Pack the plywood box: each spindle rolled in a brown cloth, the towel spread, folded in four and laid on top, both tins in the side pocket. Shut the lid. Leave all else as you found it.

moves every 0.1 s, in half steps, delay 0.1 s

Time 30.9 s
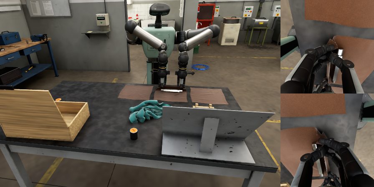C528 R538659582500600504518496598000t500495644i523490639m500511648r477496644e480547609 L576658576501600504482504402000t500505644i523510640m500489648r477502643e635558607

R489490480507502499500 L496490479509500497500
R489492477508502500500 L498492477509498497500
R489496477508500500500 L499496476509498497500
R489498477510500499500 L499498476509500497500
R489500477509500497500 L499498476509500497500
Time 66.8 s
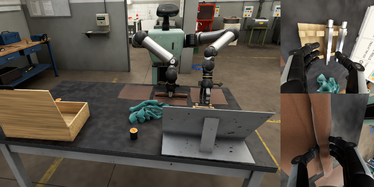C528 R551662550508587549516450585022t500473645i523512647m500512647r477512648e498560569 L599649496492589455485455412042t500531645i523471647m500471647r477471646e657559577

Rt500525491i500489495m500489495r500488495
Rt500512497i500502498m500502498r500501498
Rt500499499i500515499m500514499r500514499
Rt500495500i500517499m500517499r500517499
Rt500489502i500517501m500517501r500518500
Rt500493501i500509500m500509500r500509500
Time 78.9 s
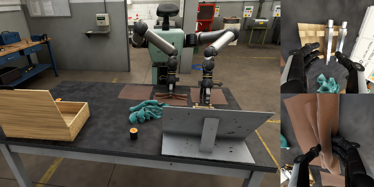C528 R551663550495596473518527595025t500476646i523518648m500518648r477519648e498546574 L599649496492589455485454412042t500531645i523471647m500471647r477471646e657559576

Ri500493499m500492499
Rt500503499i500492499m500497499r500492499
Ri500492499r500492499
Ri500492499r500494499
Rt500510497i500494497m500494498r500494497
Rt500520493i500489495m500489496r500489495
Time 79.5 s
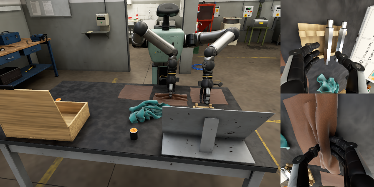C528 R551663550495596473518527595025t500473646i523514649m500515647r477516648e498546574 L599649496492589455485455412042t500531645i523471647m500471647r477471646e657559576

Rt500504498i500495498m500495499r500495498
Rt500508498m500497499
Rt500518494i500489496m500491497r500490496
Rt500528489i500485494m500487495r500485494
Rt500531487i500483493m500485494r500483493
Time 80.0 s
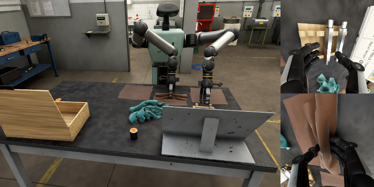C528 R551663550495596473518527595024t500473646i523514648m500515647r477515648e498546574 L599649496492589455485455412042t500531645i523471647m500471647r477471646e657559576

hold
hold
R497496500514500498500
R497492497530500494500
R497490497537500493500
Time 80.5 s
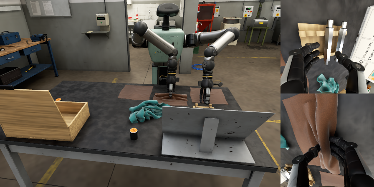C528 R551663550496598480518520596022t500475645i523514648m500514647r477514647e494547573 L600649496492589455485454412042t500531645i523471647m500471647r477471646e657559576

R496496498537498493500t500524490i500486494m500488495r500487495
R496506498537498493500t500514494i500492497m500494498r500493497
R497508497538500494500t500508498i500495499m500498500r500496500
R496510498538500494500t500508498m500497500
R496512501538498494500t500509497i500494498m500497499r500496499
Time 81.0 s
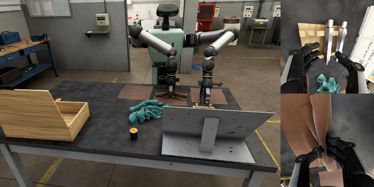C528 R551660549503599514519486597002t500487641i523506645m500506644r477506645e490552571 L599649496492589455485455412042t500531645i523471647m500471647r477471646e657559576

R496514504538498494500t500510496i500492497m500495498r500494497
R497514506536498494500t500510496i500491497m500494498r500493497
R497514506523500495500t500510496
Rt500510496i500490496r500496499
Rt500506498i500492497m500494498r500499500
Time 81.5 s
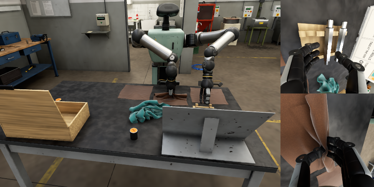C528 R551660548508592539517460590000t500490640i523507646m500507645r477501643e494558569 L600649496492589455485455412042t500531645i523471647m500471647r477471646e657559576

R498512510t500502500i500494498m500496499r500501501
Rt500498502i500496499m500498500r500503502
Rt500496503i500497499m500499500r500505502
Rr500504502
hold
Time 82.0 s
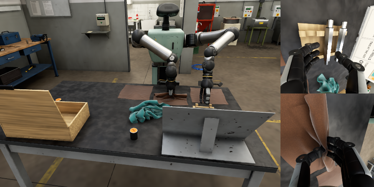C528 R551660549508592539517460590002t500488642i523507646m500507646r477503644e494558569 L599649496492589455485454412042t500531645i523471647m500471647r477471646e657559576

Rt500501500i500496499r500501501
Ri500495499m500498500r500500501
R499498501500500500500t500503499m500497499
Rt500503499i500494498r500499500
Rt500504499i500494498m500496499r500498499
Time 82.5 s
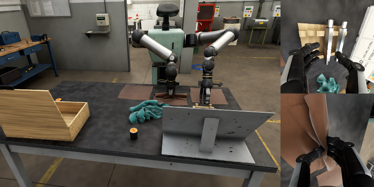C528 R551660548508591540517460590001t500488642i523505646m500506646r477504645e494558569 L599649496492589455485455412042t500531645i523471647m500471647r477471646e657559576

Rt500505499r500497499
Rt500505498i500495498
R497498503t500505498i500495498m500495498
Rt500501500i500497499m500497499r500500501
Rt500499501i500499500m500498499r500501501
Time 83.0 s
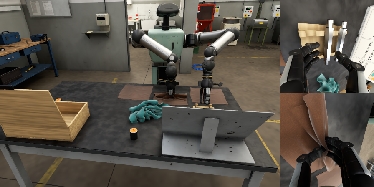C528 R551659548508591540517460590000t500489642i523501645m500506646r477502645e494557569 L599649496492589455485455412042t500531645i523471647m500471647r477471646e657559576

Rt500501500m500497499
Ri500499500
Rt500497500i500505501m500503500r500506501
Rt500484502i500520502m500517501r500519502
Rt500474503i500533502m500529501r500532502
Rt500475502i500527501r500528501
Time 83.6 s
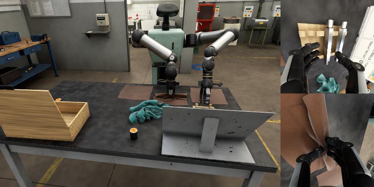C528 R551659548508592540517460590014t500482644i523511646m500514647r477512647e494557569 L599649496492589455485455412042t500531645i523471647m500471647r477471646e657559576

Ri500520500m500519500r500520500
Ri500511499m500509499r500510499
Rr500505499
hold
Rm500501500
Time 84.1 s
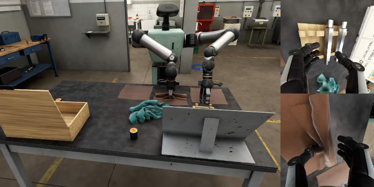C528 R551659548508591540517460590059t500461645i523538646m500537647r477538647e494557569 L599649496492589455485455412042t500531645i523471647m500471647r477471646e657559576

R499500501
R498504504
R500510508
R498508507500498500500
R497500506
R498496504496500501500
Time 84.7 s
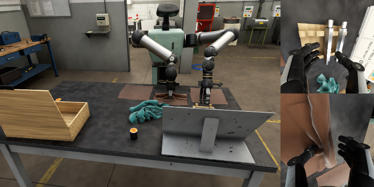C528 R551661549508592540516460590059t500461645i523538646m500538647r477538646e494558569 L599649496492589455485455412042t500531645i523471647m500471647r477471646e657559576

R498494504491500503500
R498490504484500504500
R498484504479500504500
R500482506476500503500
R498484507476500503500
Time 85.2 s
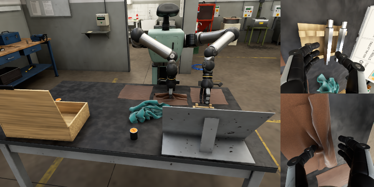C528 R551659549505596527517472595060t500461645i523538646m500538647r477538646e491553571 L599649496492589455485455412042t500531645i523471647m500471647r477471646e657559576

R498486507474500505500
R500486506474500505500
R500486506474500505500
R498486507476500503500
R498492510476500503500
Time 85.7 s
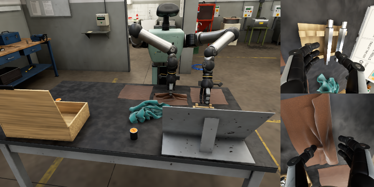C528 R551655550500600504518496598060t500461645i523538646m500538647r477538646e489547573 L600649496492589455485455412042t500531645i523471647m500471647r477471646e657559576

R500500511474500505500
R502506514477500505500
R501508513480500505500e524492505
R500508511486500502500e520494503
R498506510490500501500
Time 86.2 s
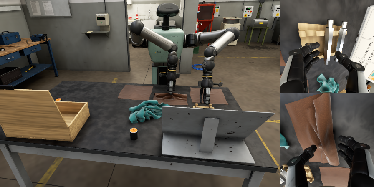C528 R551656552496599483517517597060t500461645i523538646m500538647r477538646e493544575 L600649496492589455485455412042t500531645i523471647m500471647r477471646e657559576

hold
hold
R499500501
hold
hold
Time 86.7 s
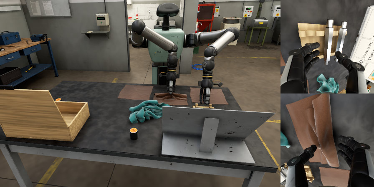C528 R551657552496598481517520596060t500461645i523538646m500538647r477538646e494543575 L599649496492589455485455412042t500531645i523471647m500471647r477471646e657559576

hold
R498508504497496500500
R498518504497492500500
R499522501
R497520497
R496516493
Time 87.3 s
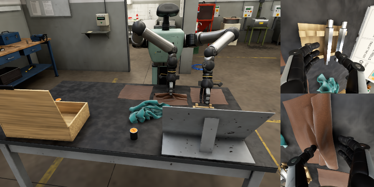C528 R551661552497598479514521597060t500461645i523538646m500538647r477538646e495546573 L599649496492589455485455412042t500531645i523471647m500471647r477471646e657559576

R496508490
R496502487
R495500486
R495498483
R495498483
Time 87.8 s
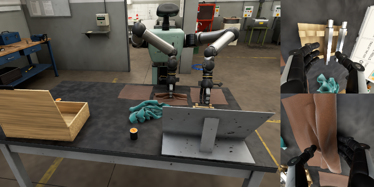C528 R551663549497598479514521597060t500461645i523538646m500538647r477538646e494548573 L599649496492589455485455412042t500531645i523471647m500471647r477471646e657559576

R498498486
R498498489
hold
hold
hold
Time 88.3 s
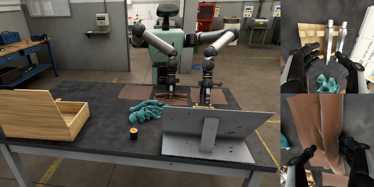C528 R550663545497598479514521597060t500461645i523538646m500538647r477539646e494548573 L599649496492589455485455412042t500531645i523471647m500471647r477471646e657559576

Rr500498500
R497498500
R497494497
R497490494
R497488494
R497490491r500498500
R497490491
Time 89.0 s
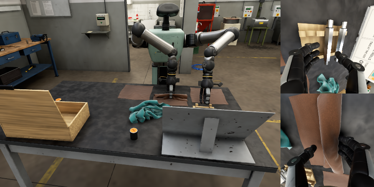C528 R550661544497598479514521597061t500461645i523539646m500539647r477539647e493547573 L599649496492589455485455412042t500531645i523471647m500471647r477471646e657559576

R496490490i500499500
R495490489r500498500
R496494490
R497496494m500499499r500498500
hold
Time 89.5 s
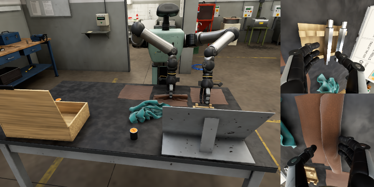C528 R550659541497598480514521597060t500461645i523539646m500539647r477538647e493547573 L599649496492589455485455412042t500531645i523471647m500471647r477471646e657559576

Rm500498500
Rm500499500
Rt500503499i500497500m500497500r500496500
R499494501t500506500i500494500m500494500r500494500
R499488501501500499500t500510500i500490500m500491500r500490500
R497482503506502497500t500512500i500488500m500489500r500488500
R497480503507502499500t500512500i500488500m500488500r500488500
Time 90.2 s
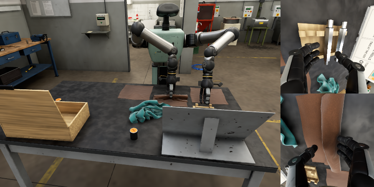C528 R550658541497598481514520597048t500467645i523533647m500532646r477532647e492546574 L600649496492589455485455412042t500531645i523471647m500471647r477471646e657559576

R497480500507502499500t500512500i500488500m500488500r500488500
R500484497509502497500t500503500i500499500m500499500r500498500
R497490491511502498500t500510497i500495499m500495499r500494499
R496498487510500499500t500502500i500498500m500499500r500498500e504504499
R495502483509500497500t500503500i500499500m500499500r500498500
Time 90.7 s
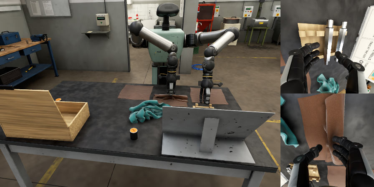C528 R549654539498599489517511598025t500479644i523522646m500522646r477521647e491545574 L599649496492589455485454412042t500531645i523471647m500471647r477471646e657559576

R495502483509500497500t500510497i500494499m500495499r500494499
R493502484510500499500t500500501i500498500m500499500r500499500
R495502483510500499500t500502500m500499500r500498500
R495504483510500499500t500496502i500500501m500499501r500501501
R493504484509500497500t500497501
